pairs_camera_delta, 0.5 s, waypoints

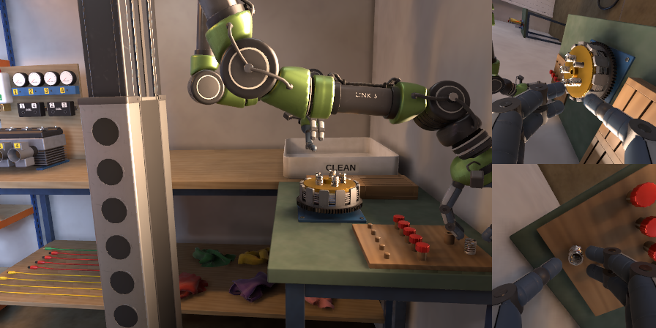R 413 122 647, 3 98 20, -86 -8 50, 26, tips 0 -22 145, 12 21 146, -12 21 147. L 201 -66 1037, 0 65 -76, -11 76 64, 21, tips 0 20 145, 12 -18 146, -12 -18 146. Base. Camera 1167, -3 -98 -20

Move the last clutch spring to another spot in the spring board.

R: position x=+1 y=+15 z=+3 rotation rx=-0.1 ry=+0.0 rz=-0.3 grip=-15 thumb thumb_x=+0 thumb_y=+7 thumb_z=+0 index index_x=+0 index_y=-8 index_z=+0 middle middle_x=+0 middle_y=-9 middle_z=+0 | L: position x=+0 y=+0 z=+0 grip=-1 thumb thumb_x=+0 thumb_y=+0 thumb_z=+0 index index_x=+0 index_y=+0 index_z=+0 middle middle_x=+0 middle_y=+1 middle_z=+0 | base forward=+0 left=+0 turn_left=+0.0
